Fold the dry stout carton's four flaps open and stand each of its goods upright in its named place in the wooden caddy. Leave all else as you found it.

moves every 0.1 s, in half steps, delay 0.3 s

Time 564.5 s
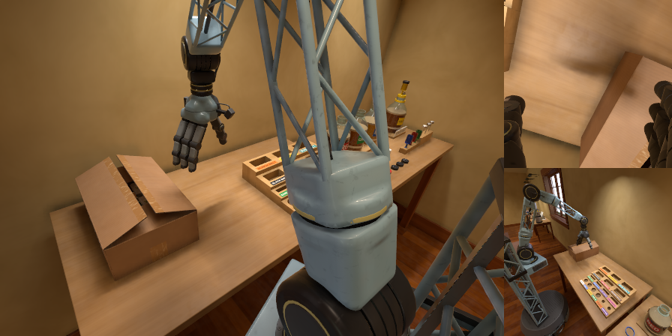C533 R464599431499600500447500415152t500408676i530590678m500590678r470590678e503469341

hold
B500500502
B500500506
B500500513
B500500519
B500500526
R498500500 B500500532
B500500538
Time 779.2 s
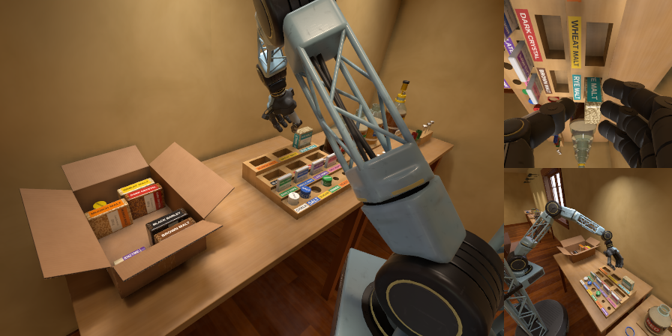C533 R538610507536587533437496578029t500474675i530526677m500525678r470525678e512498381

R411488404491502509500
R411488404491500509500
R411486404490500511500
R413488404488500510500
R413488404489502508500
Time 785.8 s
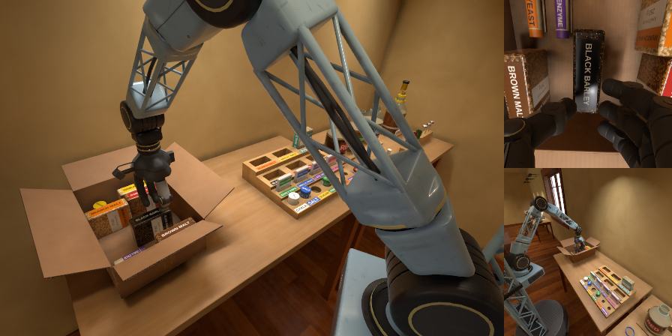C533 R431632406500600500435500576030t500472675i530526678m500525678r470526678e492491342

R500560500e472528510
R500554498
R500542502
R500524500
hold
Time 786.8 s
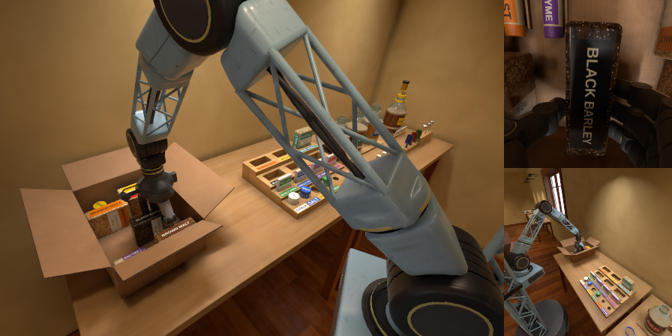C533 R431649406500600500435500576048t500464676i530535678m500534678r470535678e485498346

Rm500493499
Rt500503500m500490499
Rt500504501
Rt500505500m500490498
Rt500507500m500488497
Rt500508498m500487496
Rt500509497
hold
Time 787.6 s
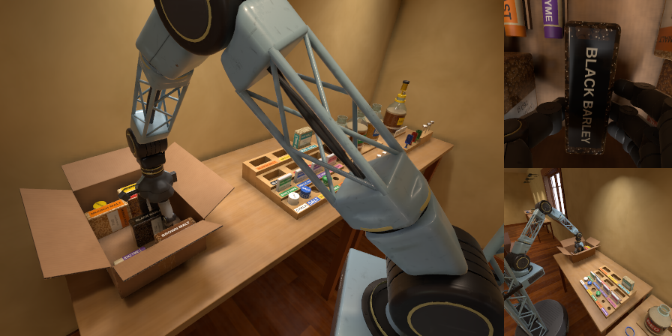C533 R431649406500600500435500576035t500469676i530538678m500527679r470538678e485498346

hold
R498484498
R496466497
R495452495
R493450495
R493452495
R494452497
R498456498
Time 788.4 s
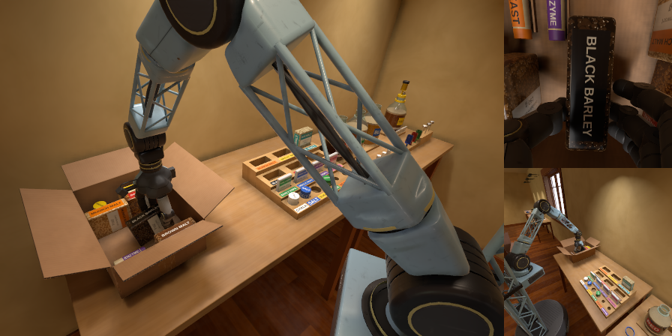C533 R430643405500600500435500576035t500469676i530538678m500527679r470538678e487495343

R498462498
R500476500
R500490500
hold
hold
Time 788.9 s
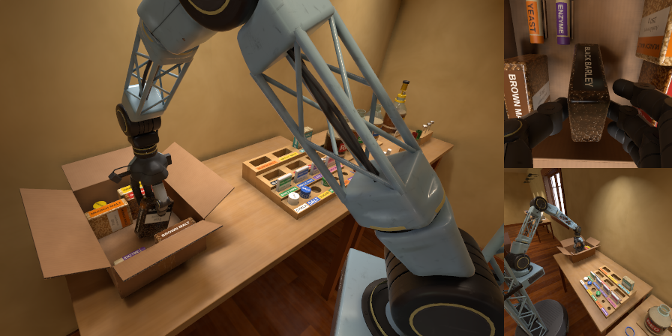C533 R429631405500600500435500576035t500469676i530538678m500527679r470538678e492490340

R500478500
R500452500
R500420500
R500400500
R500382502
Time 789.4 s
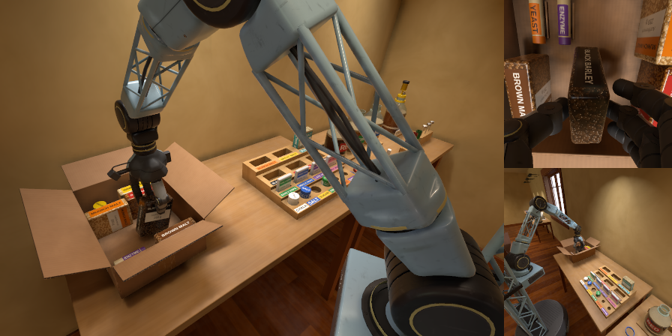C533 R429628405500600500435500576035t500469676i530538678m500527679r470538678e494488339

R502372502500502498500
R509368507
R522374515e545468481
R545388535502500498500
R565410550
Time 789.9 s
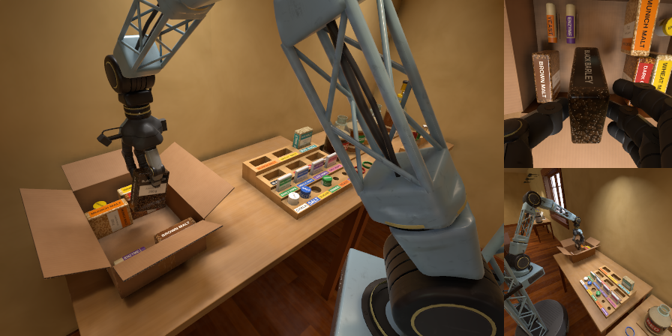C533 R430599405500600500435500576035t500469676i530538678m500527679r470538678e506478333

R587446566500502498500
R600480574500502498500
R604510576502502498500
R604526574502502498500
R602532574502502498500
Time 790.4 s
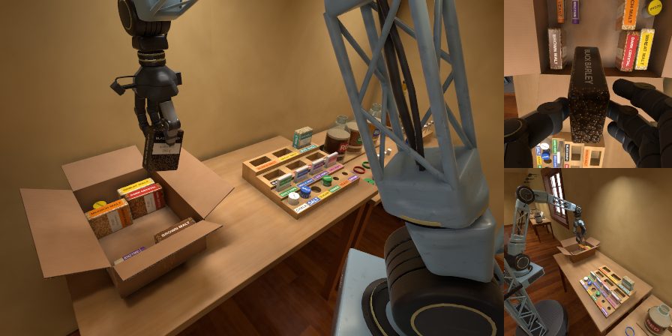C533 R446576417501600502436499577035t500469676i530538678m500527679r470538678e519472334

R602534576502502498500
R602534574
R602532574503500496500
R602534574505502497500
R602534574
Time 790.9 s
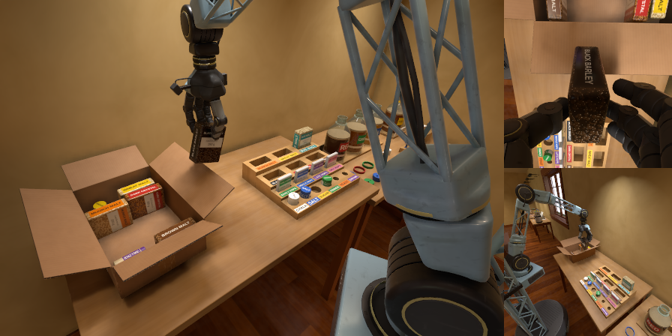C533 R471583436502600503437499577035t500469676i530538678m500527679r470538678e523472340

R602534574
R602532574502502498500e503518549
R596538571504502499500e501522549
R591540566
R588546562502500498500
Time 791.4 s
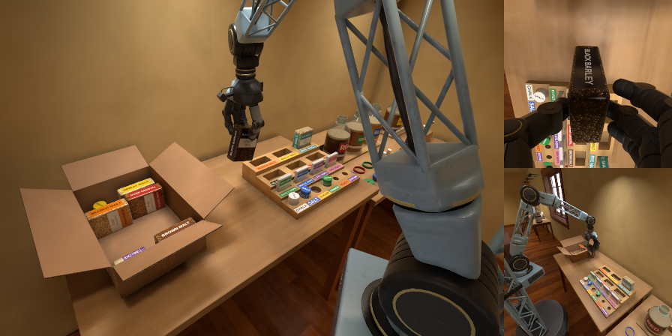C533 R498593456503600505437498578035t500469676i530538678m500527679r470538678e525475352

R580554557503500496500
R562564546
R546566533504502499500
R527558520
R511542508502500500500
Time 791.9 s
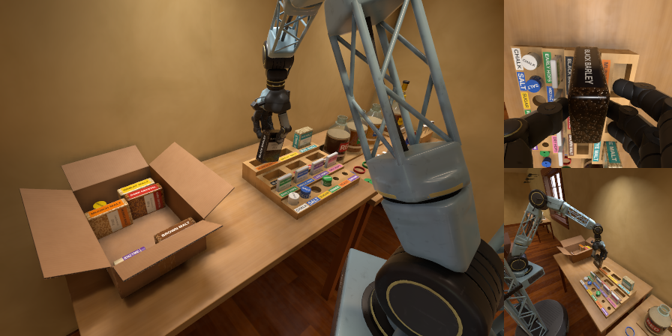C533 R524607475505600507438498579035t500469676i530538678m500527679r470538678e526483370

R500522500
hold
hold
hold
hold
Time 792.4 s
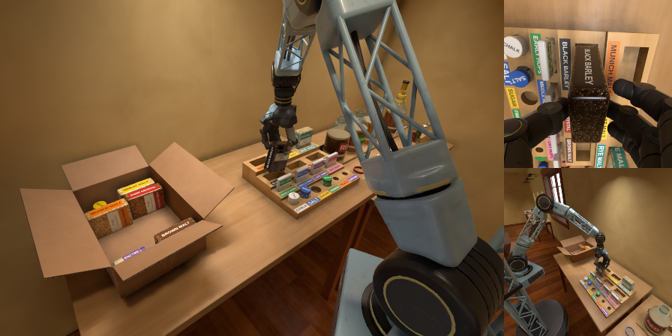C533 R529618479506600508439497579035t500469676i530538678m500527679r470538678e526487376

hold
hold
hold
hold
R501502496504500499500
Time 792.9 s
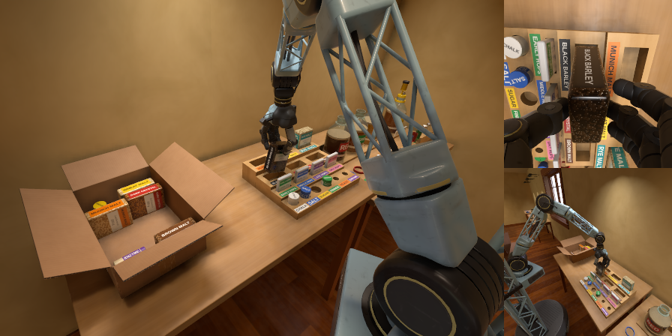C533 R529618479506599508439497579035t500469676i530538678m500527679r470538678e526487376

R501506496507500497500
R500514498505500497500
R502520502503500496500
R502522500505500495500
R497520495510500489500
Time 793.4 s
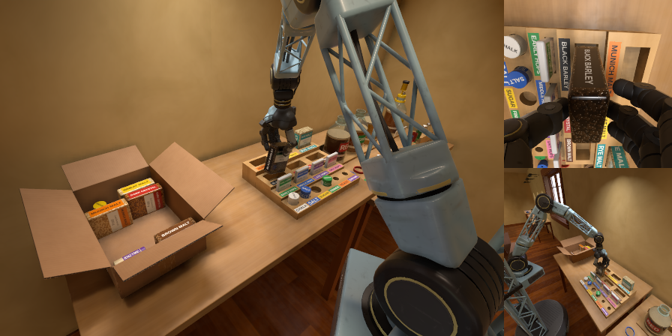C533 R529620478507599512438495579035t500469676i530538678m500527679r470538678e525487375

R486522486513500484500
R478528483515500480500
R480528485515500482500
R486526488510500487500
R493522493505500493500
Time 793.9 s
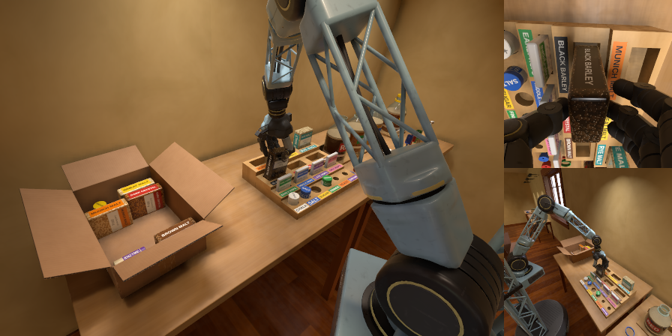C533 R527626477516597518438495578035t500469676i530538678m500527679r470538678e518489373

R496518497
hold
hold
R502498498
hold
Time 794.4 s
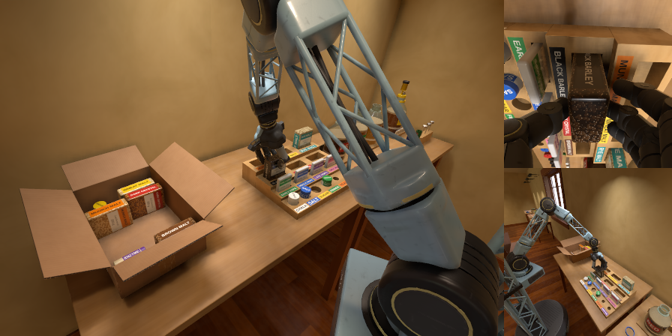C533 R525633476524594524438495578035t500469676i530538678m500527679r470538678e507494370

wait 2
Rt500501500m500498499
Rt500501500m500499500
Rt500499500i500501500m500501500r500501500
hold
Rt500499500i500502500r500502500
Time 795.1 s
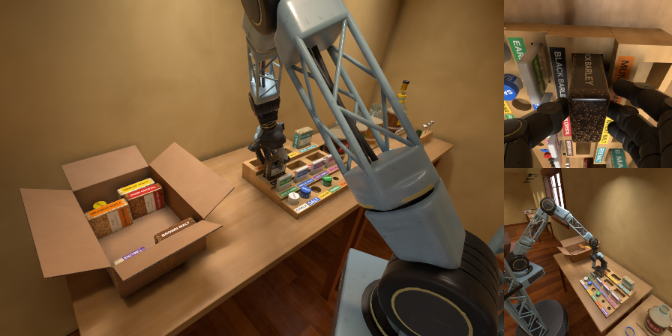C533 R525633475523594524438495578037t500468677i530538678m500528680r470538678e507494370

Rt500499500i500502500m500501500r500502500
R500498500t500498500i500502500r500502500
R500486500i500501500r500501500
R500472500t500498499i500499500m500501499r500499500
R500456500t500497499i500498500m500503499
R500450500i500497500m500505499r500498500
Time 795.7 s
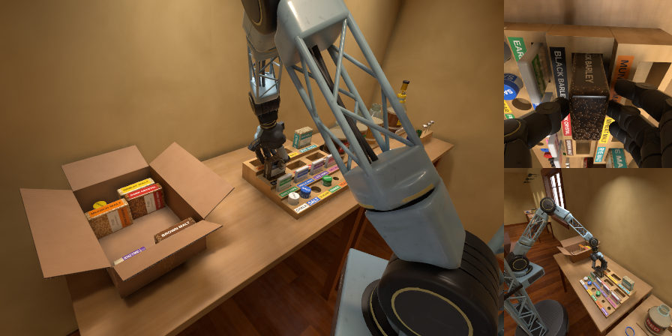C533 R525632475523594524438495578041t500466677i530541678m500530680r470541678e507493369

R500456500r500497500
R498470500i500497500
R498484500i500497500r500497500
Ri500497500r500497500
hold
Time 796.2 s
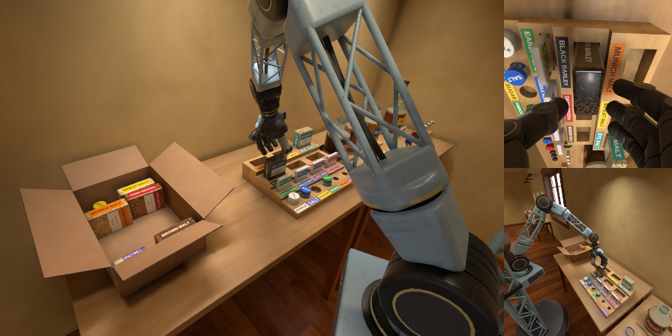C533 R525621475523594524438495578048t500463676i530538678m500534679r470538678e510488365

hold
hold
R500480500t500501500i500499500m500497499r500499500
R494456497t500505500i500495500m500494499r500496500
R477430488498500502500t500508500i500492500r500492500e511474465
R455422477495498503500t500505500i500495500m500495500r500491500e511472455
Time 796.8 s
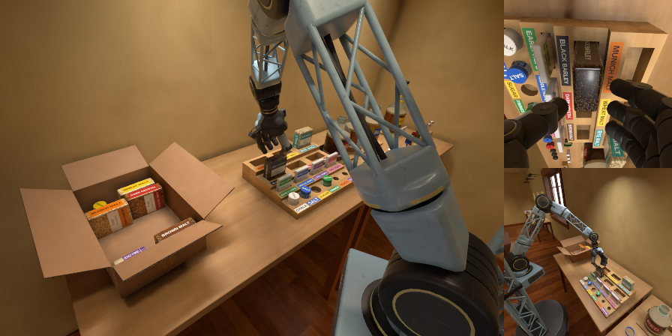C533 R525620475523594524438495578049t500463676i530535678m500535679r470535678e510488364

R425432464495498505500t500505500i500495500m500496500r500496500
R402452453495500505500t500505500i500496500m500496500r500496500
R387476444493500505500t500503500i500499500m500499500r500499500
R383494442493498505500t500510497i500495499m500496499r500495499
R385504442493498505500t500501500i500499500m500498500r500499500
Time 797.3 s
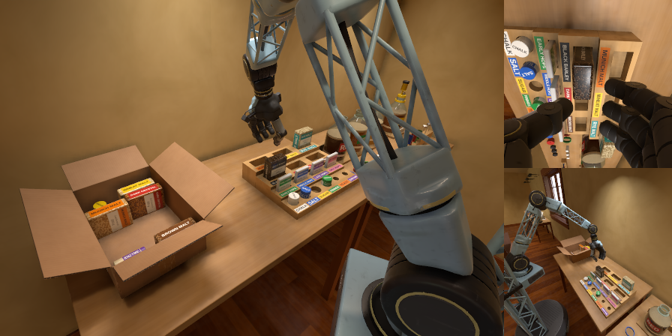C533 R513603469520595522437495578034t500470676i530527678m500527678r470527678e513481352

R385508442493500505500t500505499i500497500m500497500r500498500
R383512442493500505500t500497502i500501501m500500501r500501501
R383514444493498505500
R383514444493498507500t500497501i500501500e462518482
R383512444493498507500
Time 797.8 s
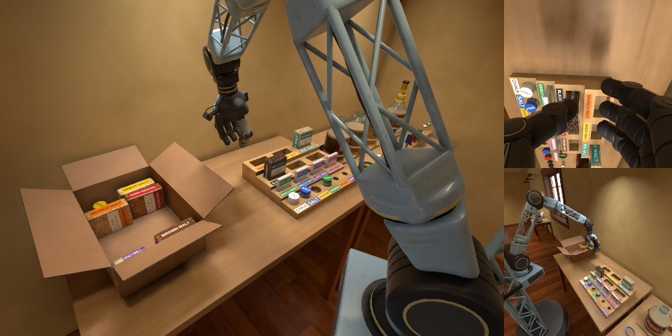C533 R485602455516597518437497578025t500476675i530524678m500524677r470524677e507482346

R385512442493500507500
R385512442493500507500
R383512444495498507500
R383514442495498505500
R385512442495498505500
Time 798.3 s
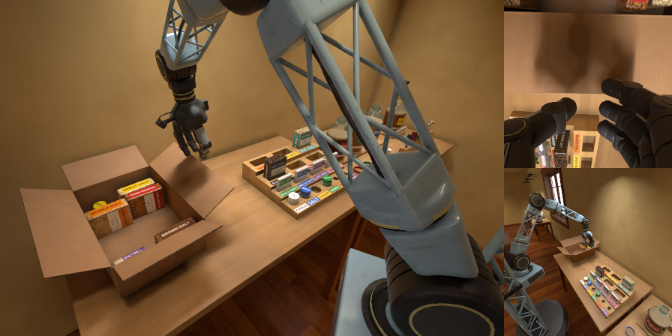C533 R454605439512599512436498577028t500473676i530525678m500524678r470525678e497486341

R385514442493498507500
R385514444493500507500
R385520444493500507500e453542493
R385530444495498507500e451548492
R393540447495498507500e452552497
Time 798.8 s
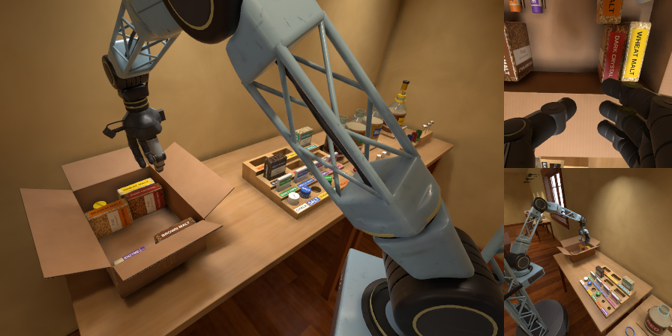C533 R423608424507600507435499576028t500473676i530525678m500524678r470525678e487494338

R412554456495498507500
R434562468495500505500
R464558482497500504500
R485544494
R500524500
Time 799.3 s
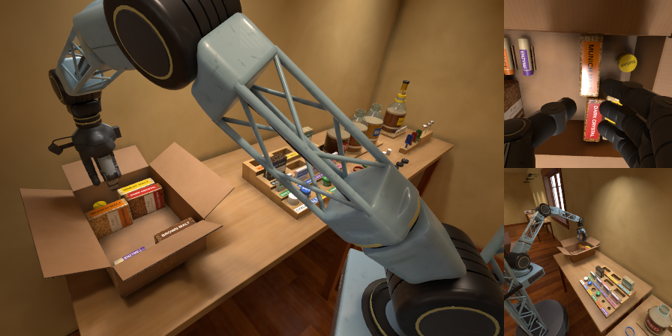C533 R394617409502600502434500576028t500473676i530525678m500524678r470525678e474507337

R502506502500500502500
hold
hold
R502514498
R505528497
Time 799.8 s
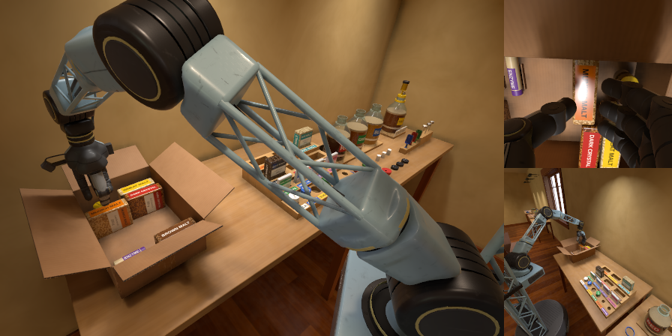C533 R389627407500600500435500576028t500473676i530525678m500524678r470525678e470513338

R505536497
R505534497
R504530499
R502520500
R500510500
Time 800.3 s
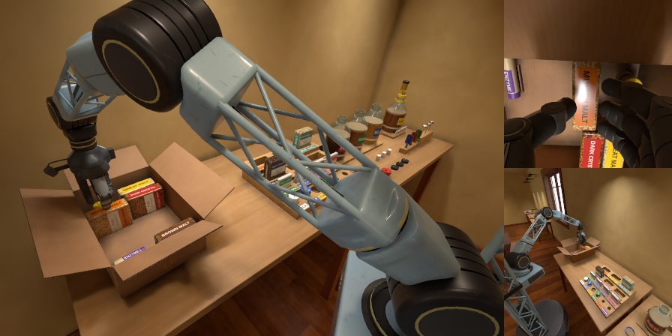C533 R389632406500600500434500576028t500473676i530525678m500524678r470525678e469515338

hold
hold
R505508497
R513510492
R526510486
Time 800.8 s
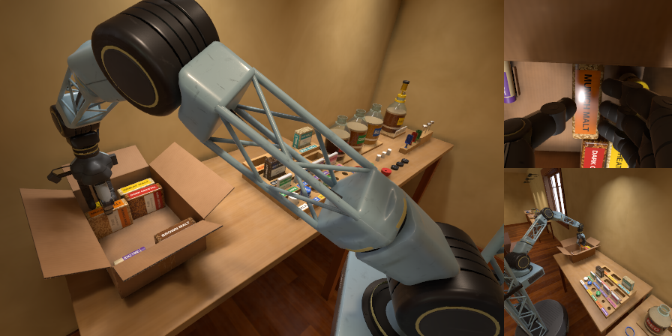C533 R390635406500600500435500576028t500473676i530525678m500524678r470525678e468515339

R539510480
R544510476
R544510476r500498500
R544510476i500498501e515476482
R546510477e515476482
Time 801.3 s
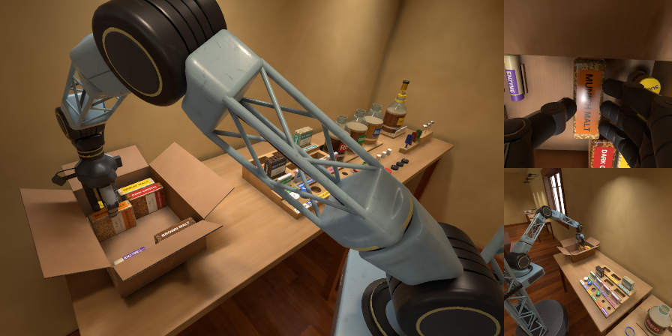C533 R395635403499600501434499575029t500474676i530526678m500525678r470526678e471511336

R544510476e514478486
R542508478i500498500m500498500e516478488
R529498484t500499501e511484492
R517488494i500497499m500498499r500497499e509490497
R525480520e515488508
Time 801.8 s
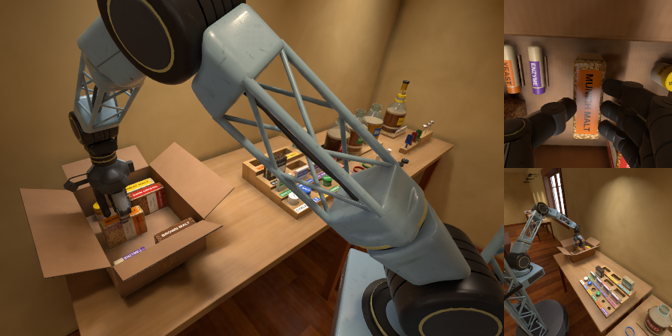C533 R405636397499600501435499576029t500474676i530525679m500525678r470525678e476503332

R543478539i500499500r500499500e521484519
R536484532t500501499i500501500m500501500r500501500e516486517
Rm500501501e505496507
R498500500
hold
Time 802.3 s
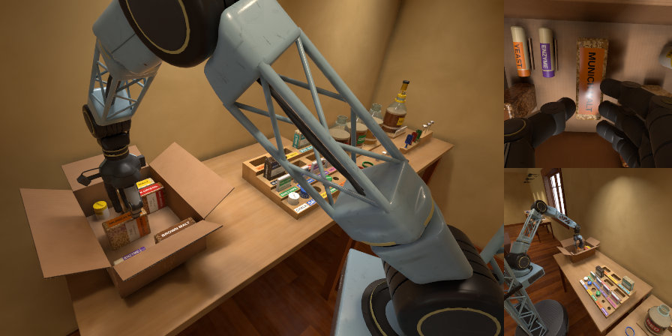C533 R414632401500600500435500576028t500472676i530523678m500523677r470523678e481499332

hold
hold
R503504507t500496500i500504500m500504500r500504500
R508512513t500493500i500507500m500507500r500508500
R508528511t500490500i500510500m500509500r500510500
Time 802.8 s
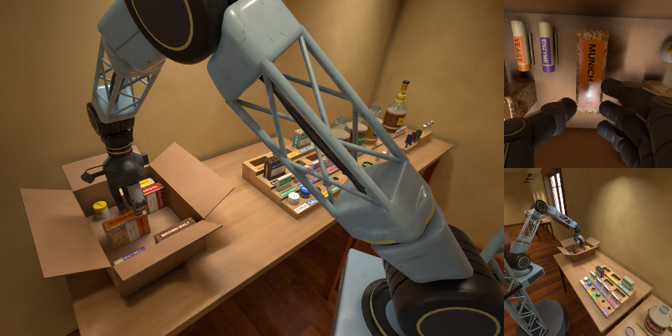C533 R414631402500600500435500576028t500474676i530524678m500524678r470524678e481498333

R503542505i500507500
R502554500
R500560500t500498500
R500556498
R500542500
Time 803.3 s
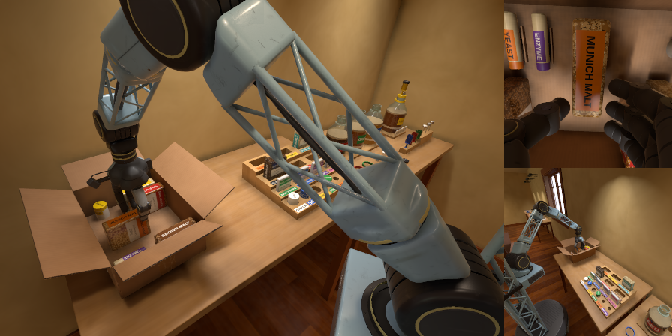C533 R415640404500600500435500576047t500464676i530534678m500534678r470534678e479502336

R502524500
hold
Rr500500501
hold
Rt500506500i500504500m500491500r500506500
